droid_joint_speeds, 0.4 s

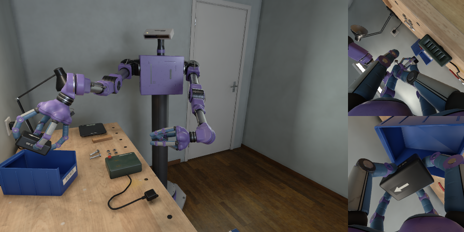R joints 72 17 30 4 -94 -13, 837 -622 207, 25 -57 -79, 90 43 -3, 66, tips 0 -40 178, 61 0 178, 0 45 178, -62 1 178. L joints 58 -10 16 -139 110 39, 687 -129 103, -20 -97 -13, 4 13 -99, 0, tips 0 -27 161, 32 -5 189, -1 -35 190, -32 -4 189. Camera 1644 -257 545, -93 22 -30, 22 98 3

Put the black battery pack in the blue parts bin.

[-0.08, 0.00, -0.04, -0.01, 0.12, 0.01, 0.74, 0.000, 0.000, 0.000, 0.000, 0.000, 0.000, 0.000, 0.000, 0.000, 0.000, 0.000, 0.000, 0.00, 0.00, 0.01, 0.00, 0.00, 0.00, 1.00, 0.000, 0.000, 0.000, 0.000, 0.000, 0.000, 0.000, -0.003, -0.001, 0.000, 0.000, 0.000]
